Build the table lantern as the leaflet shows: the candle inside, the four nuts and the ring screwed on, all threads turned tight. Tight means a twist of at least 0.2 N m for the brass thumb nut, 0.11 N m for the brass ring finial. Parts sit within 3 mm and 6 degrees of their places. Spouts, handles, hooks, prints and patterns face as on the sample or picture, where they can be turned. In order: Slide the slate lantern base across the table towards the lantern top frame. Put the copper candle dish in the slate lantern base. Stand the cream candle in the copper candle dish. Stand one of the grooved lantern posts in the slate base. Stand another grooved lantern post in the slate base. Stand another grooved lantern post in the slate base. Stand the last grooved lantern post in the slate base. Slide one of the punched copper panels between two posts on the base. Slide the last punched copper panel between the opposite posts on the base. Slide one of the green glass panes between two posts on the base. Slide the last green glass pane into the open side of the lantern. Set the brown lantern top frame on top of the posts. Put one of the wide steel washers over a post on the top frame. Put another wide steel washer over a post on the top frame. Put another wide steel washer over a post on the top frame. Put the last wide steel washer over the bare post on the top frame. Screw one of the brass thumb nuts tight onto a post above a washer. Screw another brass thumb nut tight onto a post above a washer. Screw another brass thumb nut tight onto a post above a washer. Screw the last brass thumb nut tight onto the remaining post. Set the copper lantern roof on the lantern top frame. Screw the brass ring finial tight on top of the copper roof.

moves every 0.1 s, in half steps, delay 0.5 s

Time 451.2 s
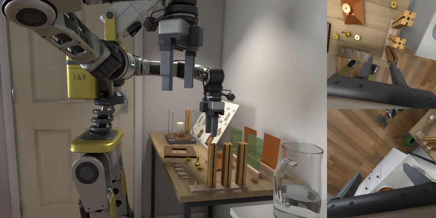C508 R512508372500600500544500590110e442468358 L550557459500600501519501402045e530495527

L500500500
L500502500
L500510500
L500520500
L502534499
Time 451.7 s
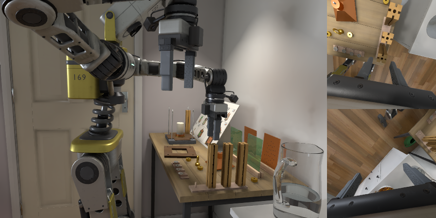C508 R512508373500600500544500590110e442468358 L550557454500600500519500402045e529495522

L502546499
L499552498
L500550500
L500538500
L500524500
L500512500
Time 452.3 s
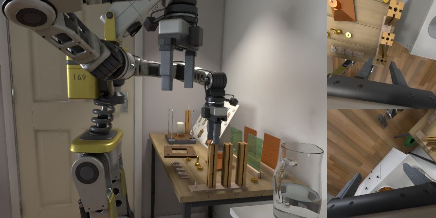C508 R512508373500600500544500590110e442468358 L550561454500600500519500402045e529498522

hold
hold
L500498500500500500470
hold
L500500500
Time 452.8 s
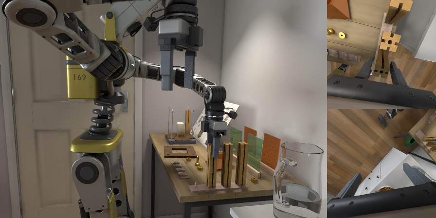C508 R512508372500600500544500590110e442468358 L550573453500600500519500402045e528504521

hold
hold
hold
L500488500
L500472500
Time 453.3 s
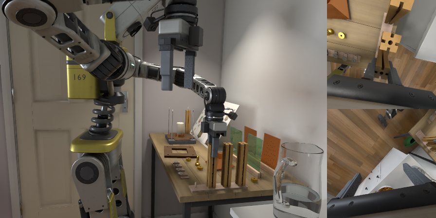C508 R512508372500600500544500590110e442468358 L550573453500600500518500402028e528504520

L501452504
L500440512
L501442538
L500456562500502500500
L501464585
L500468598
L500468603
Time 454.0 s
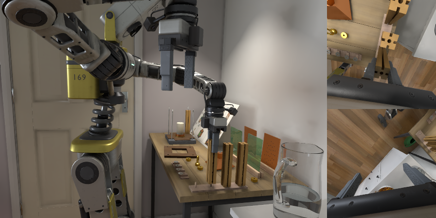C508 R512508372500600500544500590110e442468358 L550567454500600500518500402028e528501522

L500468603
L502468602501502502500
L502468602
L500470603e467476588
L500468603
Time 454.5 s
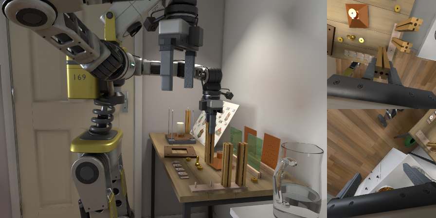C508 R512508373500600500544500590110e442468358 L550554475501600500518500402028e530492547

L499468601
L501468600500502500500
L502468602
L500468603
L500470603
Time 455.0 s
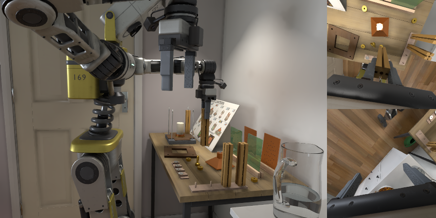C508 R512508372500600500544500590110e442468358 L550545504500600500517500401028e522487573

L502468602
L502468602
L502468602503502501500
L500468603
L500468603e449492528
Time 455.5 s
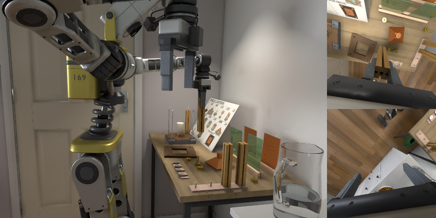C508 R512508373500600500544500590110e442468358 L550536532500600499516499401028e506485593

L502468602500500500500
L501468600
L501468600500502500500
L501470600
L501474593
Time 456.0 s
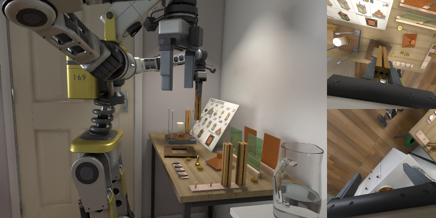C508 R512508372500600500544500590110e442468358 L550527561500600500515500401028e491484604

L502476580
L501484557
L500492533
L501498516
L501500504
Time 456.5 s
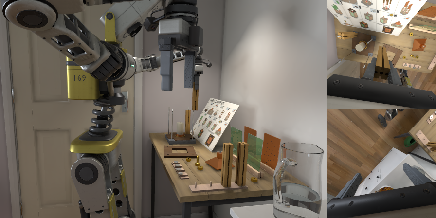C508 R512508373500600500544500590110e443469358 L550518589500600499514499401028e483484607

hold
hold
L500512500
L501522502
L501524502
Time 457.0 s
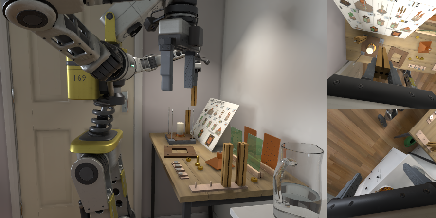C508 R512508373500600500544500590110e443469358 L550515600500600500514500401028e482484608

L500522500
L500518500
L500514500
L500508500
hold
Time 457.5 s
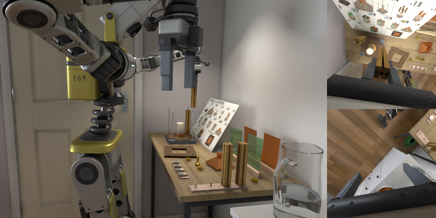C508 R512508373500600500544500590110e443469358 L550519601500600500514500401028e482485608

hold
L502510499
L502522499
L500540500e491504504
L500556500e491506504
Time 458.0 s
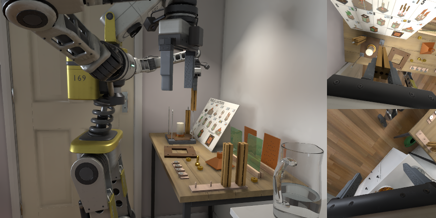C508 R512508373500600500544500590110e443469358 L550523601500600500514500401028e481486608

L500566500
L500568500
L499566498
L499566498
L500568500
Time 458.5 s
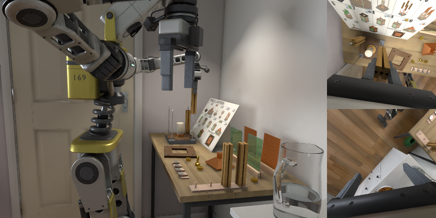C508 R512508373500600500544500590110e442468358 L550531600500600500514500401028e479487609

L500568500
L500566500
L500564500
L500554500
L500542500
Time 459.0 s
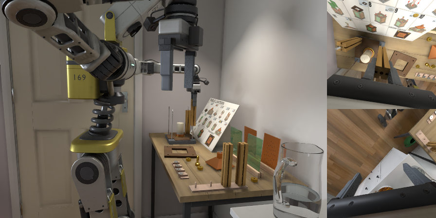C508 R512508372500600500544500590110e442468358 L550550600500600500514500401028e479491609

L500528500
L500518500
hold
hold
hold
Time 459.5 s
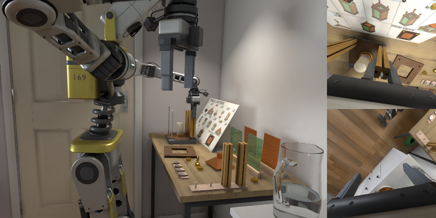C508 R512508373500600500544500590110e442468358 L550565600500600500514500401028e480494609

L500502500500500500511
hold
hold
L500500500
hold
hold
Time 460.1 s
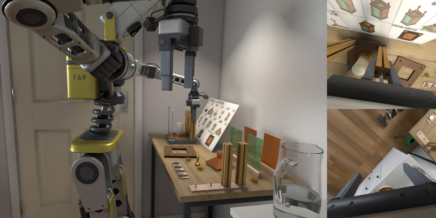C508 R512508372500600500544500590110e442468358 L550569600500600500514500401028e481495608

L500488500
L500470500
L500446500
L500426500
L501422494
Re500500500 L501432483e500480500
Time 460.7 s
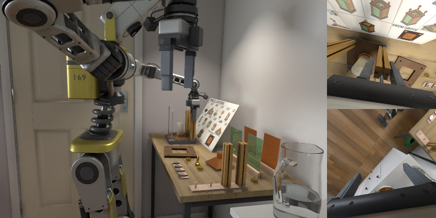C508 R512508372500600500544500590110e442468358 L550569600500600500514500401039e481495608

L504456459
L507480431
L509498411
L510506398500498500503
L511508392
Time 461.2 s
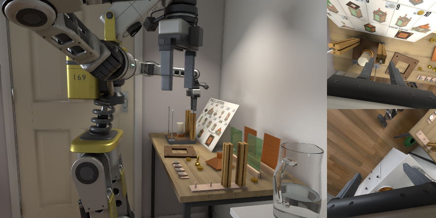C508 R512508373500600500544500590110e442468358 L550552599500600500514500401039e479492609

L510508391
L510508391e556494468
L510508391
L511506392
L511508392500498500500
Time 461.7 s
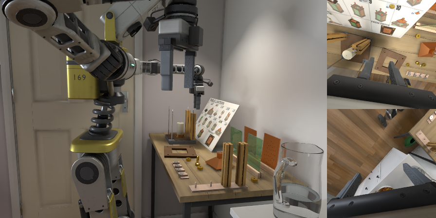C508 R512508373500600500544500590110e442468358 L553548577500600500515500401042e485490607

L511508392
L509508394
L509508394
L511508392498498501503e557502427
L511508392e551500421
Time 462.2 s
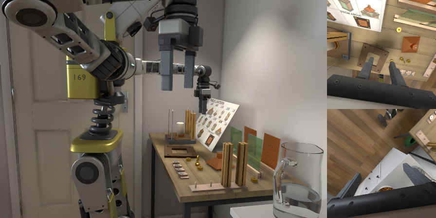C508 R512508373500600500544500590110e442468358 L556550543500600501516501401042e505490594

L511508392e545502416
L510508391
L510508391499498498500
L511508392
L511508392
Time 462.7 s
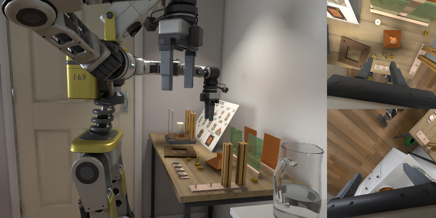C508 R512508373500600500544500590110e442468358 L559553516500600500517500401045e519491579

L509508394
L509506394
L509506401500498500500
L509506415
L507504441
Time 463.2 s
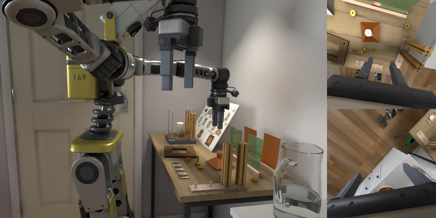C508 R512508372500600500544500590110e442468358 L562555486500600500518500402045e529493553

L505502463
L503502483
hold
hold
hold
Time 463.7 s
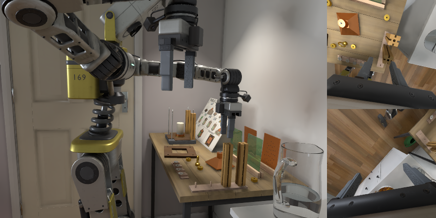C508 R512508372500600500544500590110e442468358 L564557458500600501519501402045e529495521

L500508500
L500520500
L500536500
L500546500500502500500
L499552498
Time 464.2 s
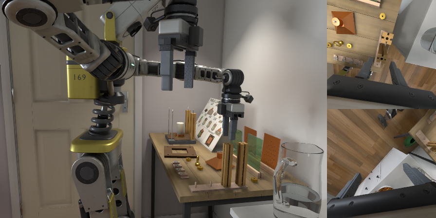C508 R512508373500600500544500590110e442468358 L565557456500600500519500402045e528496518

L500548500
L500538500
L500524500
L500512500
hold
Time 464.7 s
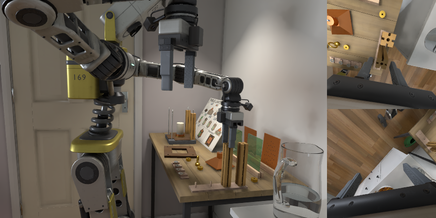C508 R512508372500600500544500590110e442468358 L565566456500600500518500402045e527500517

hold
L500500500500500500470
hold
hold
hold
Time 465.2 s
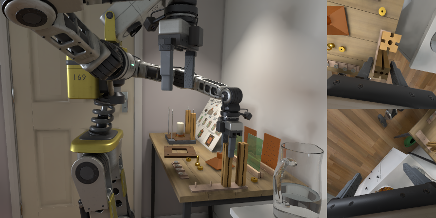C508 R512508372500600500544500590110e442468358 L565573456500600500518500402045e526504516

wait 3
Le497518502
Le493532504
Le494530502
Le493526500
L502500499e489528498
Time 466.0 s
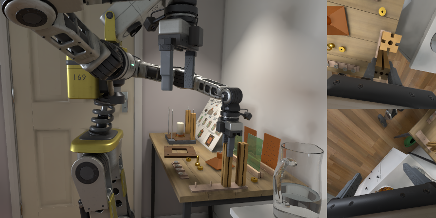C508 R512508372500600500544500590110e442468358 L565573456500600500518500402028e526504516

Le492518495
L500500500
hold
hold
L500488500
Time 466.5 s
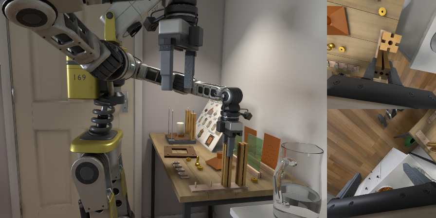C508 R512508372500600500544500590110e442468358 L565573456500600500518500402028e525511516

L500472500
L499452503
L498440511500498500500
L491444534500492500500
L482456557500484500500
L478464579500478500500
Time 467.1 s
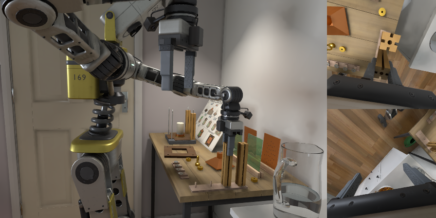C508 R512508372500600500544500590110e442468358 L565570456500600500518500402028e524512516

L472468592501476502500e505512599
L471468598501476502500e500500603
L471468598501476502500e494488604
L472470597501474502500e489476600
L472470597501474502500e482470600
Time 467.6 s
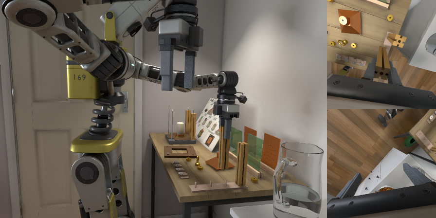C508 R512508372500600500544500590110e442468358 L561557468501600500528500404028e528509532

L471470598499474503500e473472598
L471468598501476502500e467464596
L471468598501476502500e459466591
L471468598501474502500e451474587
L472468597500474500500e444486582
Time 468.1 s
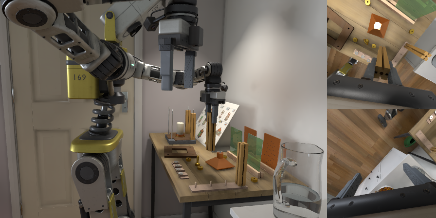C508 R512508372500600500544500590110e442468358 L554549492501600500548500412028e527507555

L472470597501474502500e439488575
L472470597501474502500e433484573
L472468597500476500500
L471468595500476500500
L471468595501476502500
